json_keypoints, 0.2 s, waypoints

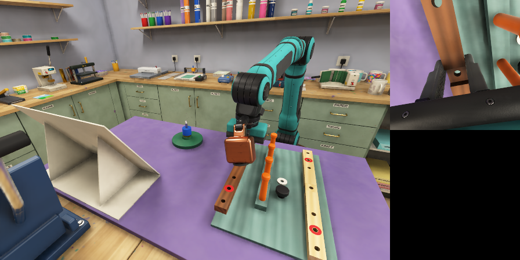R 790 -40 71, 0 0 -100, -12 99 0, 30. Camera 1284 119 440, -72 -51 -47, -56 83 -5
{"arm": {"points": [790.3, -40.3, 190.6, 792.8, -65.1, 70.7, 787.1, -15.8, 70.6]}}

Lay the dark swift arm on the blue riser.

{"arm": {"points": [778.5, -80.3, 207.6, 777.3, -99.5, 87.6, 779.7, -61.0, 87.6]}}
